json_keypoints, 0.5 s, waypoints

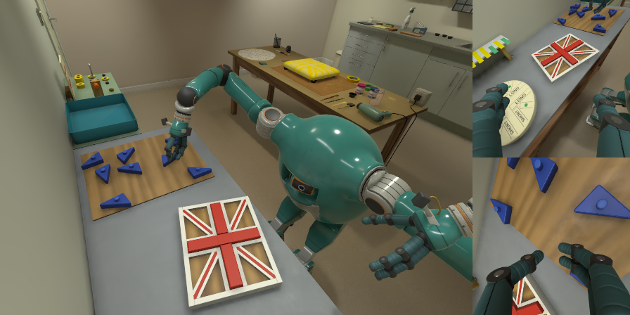R 472 -367 108, 39 12 -91, -79 -47 -40, 22, tips 0 -20 145, 12 19 147, -12 19 146. L 311 308 252, 51 -53 -68, -82 -54 -20, 126, tips 0 75 145, 12 -74 147, -12 -74 147. Base. Camera 746 347 709, -50 -60 -63, -80 60 5
{"right": {"points": [424.7, -381.0, 217.4, 488.5, -357.2, 116.4, 455.3, -377.0, 99.5], "thumb": [0.0, -20.3, 145.2], "index": [11.5, 18.9, 146.7], "middle": [-11.5, 19.3, 146.5]}, "left": {"points": [249.5, 371.4, 332.7, 251.6, 268.4, 237.2, 370.9, 347.8, 265.9], "thumb": [0.0, 75.2, 145.4], "index": [11.5, -74.1, 146.5], "middle": [-11.5, -74.1, 146.5]}, "base": [0.0, 0.0, 0.000]}

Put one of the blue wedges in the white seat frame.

{"right": {"points": [455.9, -460.1, 206.2, 477.2, -451.3, 86.5, 438.0, -467.9, 85.9], "thumb": [0.0, -20.8, 145.2], "index": [11.5, 19.3, 146.4], "middle": [-11.5, 19.2, 146.4]}, "left": {"points": [250.1, 371.4, 332.6, 252.1, 268.5, 236.9, 371.4, 347.9, 265.6]}, "base": [0.0, -0.1, 0.000]}
